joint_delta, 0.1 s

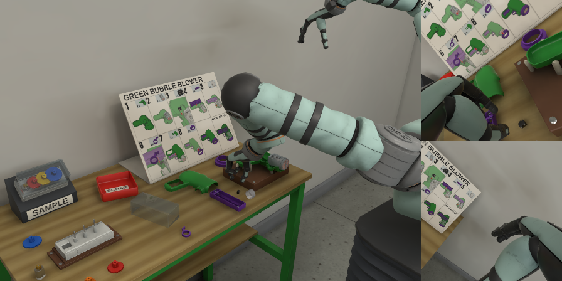R joints 141 52 -91 82 -111 99 -151, 552 -71 430, 0 0 -100, 100 0 0, 81, tips 13 -10 103, 18 89 104, 3 90 105. L joints 115 67 -122 121 -150 69 -79, 522 237 61, 2 -5 -100, -92 -40 0, 11, tips 13 -23 104, 13 -56 106, 5 -36 63. Torso joints 189. Base. Camera -264 932 674, 72 -54 -43, -59 -81 2

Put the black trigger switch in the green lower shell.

R500500500499500500500500t500500500 L484488502489490490506499t500499500i500502500m500500500 B500500500
